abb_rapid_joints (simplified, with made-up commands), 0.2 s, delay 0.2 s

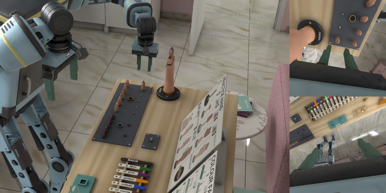R joints 125 59 -78 106 -70 115 -128, 401 -321 430, 0 0 -100, 0 -100 0, 110. L joints 77 73 -76 120 78 -84 -33, 370 363 123, -1 0 -100, -98 -19 1, 36. Torso joints 487. Base. Camera 1004 -1190 1100, -31 77 -56, 92 39 3
T_ROB_R: MoveAbsJ [125.2,58.8,-77.8,105.6,-70.1,115.1,-127.5], v10, fine, tool0;
T_ROB_R: g_MoveTo 110.0;
T_ROB_L: MoveAbsJ [77.1,73.4,-75.6,119.8,77.8,-83.9,-33.1], v10, fine, tool0;
T_ROB_L: g_MoveTo 36.4;
Set_torso [487.4];
Set_base [0.0,0.0,0.0];

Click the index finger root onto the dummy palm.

T_ROB_R: MoveAbsJ [125.0,58.8,-77.9,105.6,-70.1,115.0,-127.6], v10, fine, tool0;
T_ROB_L: MoveAbsJ [74.4,72.3,-79.6,117.6,73.7,-78.2,-33.1], v80, fine, tool0;
Set_base [-0.2,0.2,0.0];
